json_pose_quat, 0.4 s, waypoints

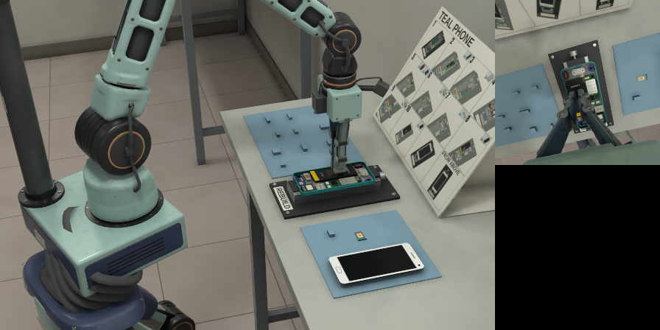R 444 -151 61, 1 0 -100, -41 -91 0, 6. Base. Camera -418 -1050 862, 48 69 -54, 80 -60 -5
{"arm": {"position": [0.444, -0.151, 0.061], "rotation": [0.000, 0.978, -0.210, 0.005], "gripper": 0.006}, "base": [0.000, 0.000, 0.000]}

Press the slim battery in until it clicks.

{"arm": {"position": [0.435, -0.146, 0.058], "gripper": 0.009}}
